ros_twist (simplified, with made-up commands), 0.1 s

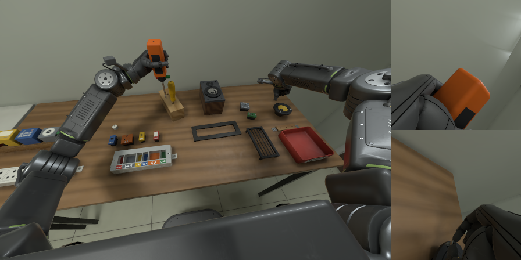R 598 -518 73, -21 -17 -96, 65 -76 -1, 1, tips 15 28 91, 15 46 92, 6 37 61, -8 33 55, -18 33 49. L 594 12 318, -20 -98 6, -96 18 -21, 26, tips 20 -3 104, 17 -44 99, 4 -38 92, -9 -37 91, -24 -43 90. Base. Camera 128 -12 523, 59 -9 -80, -15 -99 0

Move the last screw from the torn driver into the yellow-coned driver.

right_twist: {linear: {x: -0.007, y: -0.034, z: -0.037}, angular: {x: -0.01, y: 0.01, z: -0.06}}
right_gripper: {position: 0.001}
right_thumb: {thumb_x: 0.000, thumb_y: 0.000, thumb_z: 0.000}
right_index: {index_x: 0.000, index_y: 0.000, index_z: 0.000}
right_middle: {middle_x: 0.000, middle_y: 0.000, middle_z: 0.000}
right_ring: {ring_x: 0.000, ring_y: 0.000, ring_z: 0.000}
right_little: {little_x: 0.000, little_y: 0.000, little_z: 0.000}
left_twist: {linear: {x: 0.000, y: 0.000, z: 0.000}, angular: {x: 0.00, y: 0.00, z: 0.00}}
left_gripper: {position: 0.010}
left_thumb: {thumb_x: 0.000, thumb_y: 0.000, thumb_z: 0.000}
left_index: {index_x: 0.000, index_y: 0.000, index_z: 0.000}
left_middle: {middle_x: 0.000, middle_y: 0.000, middle_z: 0.000}
left_ring: {ring_x: 0.000, ring_y: 0.000, ring_z: 0.000}
left_little: {little_x: 0.000, little_y: 0.000, little_z: 0.000}
cmd_vel: {linear: {x: 0.000, y: 0.000}, angular: {z: 0.00}}
